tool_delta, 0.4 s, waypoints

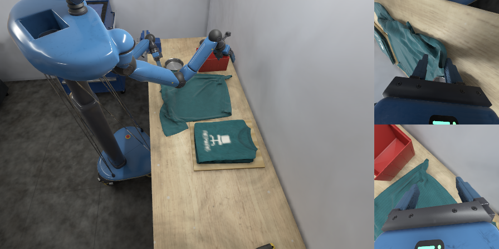R 272 837 1127, 45 85 28, 81 -25 -53, 92. L -172 1056 1273, 33 76 -56, -10 62 78, 42. Base. Camera 1991, 2 81 58, 100 -3 0

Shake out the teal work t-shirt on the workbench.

R500499499 L493492453503480500533 B500500500
